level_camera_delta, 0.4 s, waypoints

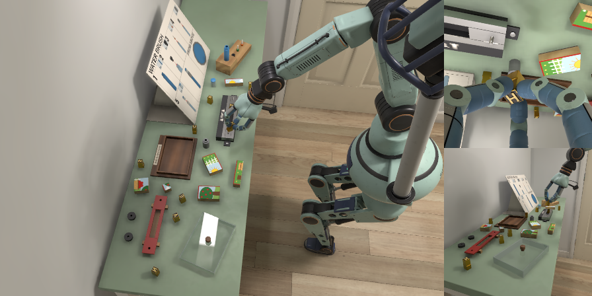R 42 1109 865, -42 91 0, -39 -18 -90, 9, tips 0 -14 147, 6 4 145, -14 9 147. Base. Camera 1243, 0 82 57, 100 0 0

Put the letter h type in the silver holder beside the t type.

R497514592493554483491t500509495i493497496m511491493
